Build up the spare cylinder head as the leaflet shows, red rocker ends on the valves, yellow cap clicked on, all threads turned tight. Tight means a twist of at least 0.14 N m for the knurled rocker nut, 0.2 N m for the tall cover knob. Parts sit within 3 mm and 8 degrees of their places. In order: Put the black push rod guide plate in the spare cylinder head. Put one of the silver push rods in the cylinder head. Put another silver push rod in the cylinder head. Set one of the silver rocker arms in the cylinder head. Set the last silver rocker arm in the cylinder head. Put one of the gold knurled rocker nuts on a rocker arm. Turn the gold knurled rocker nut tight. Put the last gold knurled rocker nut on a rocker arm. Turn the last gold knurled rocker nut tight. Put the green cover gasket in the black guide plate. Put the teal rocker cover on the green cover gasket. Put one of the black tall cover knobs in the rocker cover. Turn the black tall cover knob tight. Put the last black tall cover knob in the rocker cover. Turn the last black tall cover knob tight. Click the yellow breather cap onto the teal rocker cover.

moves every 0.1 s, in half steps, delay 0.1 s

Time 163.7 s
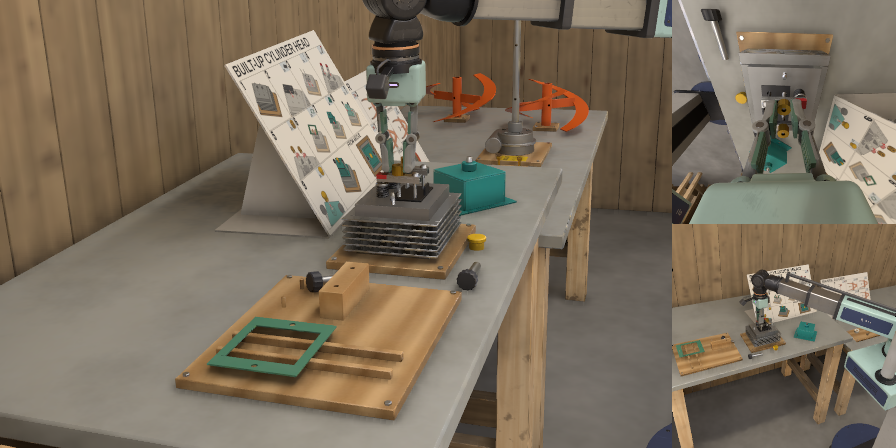C519 R522579552500600501404500528020e545525562

hold
hold
hold
hold
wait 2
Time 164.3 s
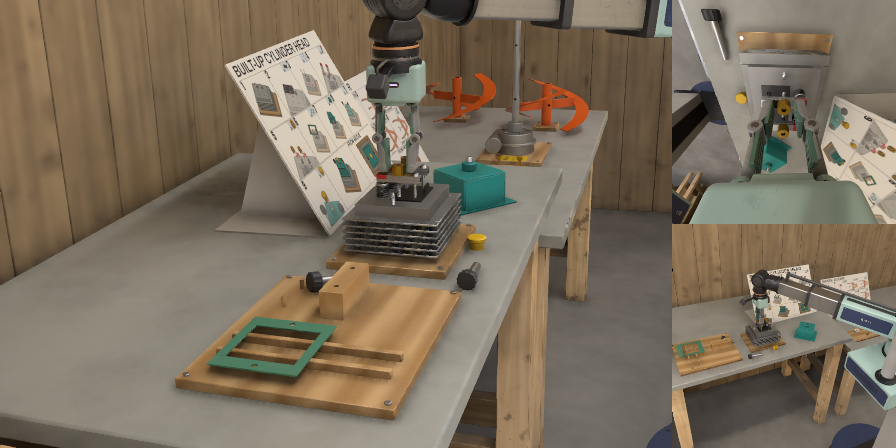C519 R522579552500600501404500528026e545525562

hold
hold
hold
hold
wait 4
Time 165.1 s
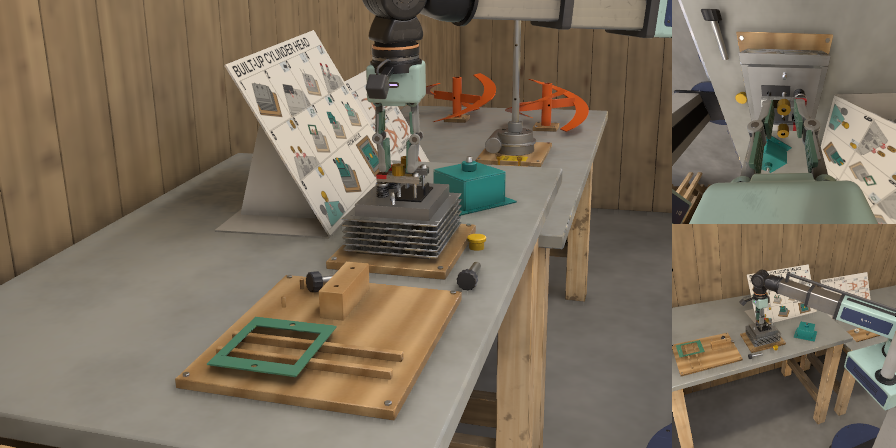C519 R522579552500600501404500528026e545525562

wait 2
R500492500
R498484496
R491474487498500500500
R482468471
